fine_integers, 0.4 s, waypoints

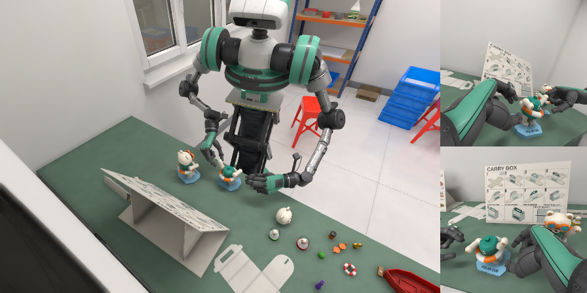R 386 -42 908, 25 59 -77, 95 -32 6, 18, tips 15 24 124, 15 71 125, 6 43 74, -10 40 64, -22 40 58. L 416 121 903, -6 -95 -31, -88 19 -43, 27, tips 15 -25 124, 23 -67 125, 6 -68 125, -10 -40 67, -21 -39 60. Base. Camera 983 248 1619, -66 -31 -68, -40 92 -2
38642,-4155,90827,-21456,-15757,-8321,1796,1458,2411,12406,1530,7081,12542,591,4332,7371,-991,4021,6416,-2185,3972,5800,41626,12095,90337,10602,-18393,12852,2729,1503,-2538,12434,2334,-6707,12514,633,-6827,12534,-973,-3997,6651,-2137,-3946,6002,0,0,0

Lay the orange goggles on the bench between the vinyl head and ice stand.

37946,-6109,90794,-21458,-15749,-8306,1783,1453,2410,12385,1513,6987,12535,578,4372,7359,-991,4020,6554,-2112,3926,5910,42325,14000,90293,10595,-18391,12848,2755,1517,-2592,12484,2332,-6720,12518,620,-6843,12518,-984,-3976,6597,-2171,-3953,5951,3,-15,0
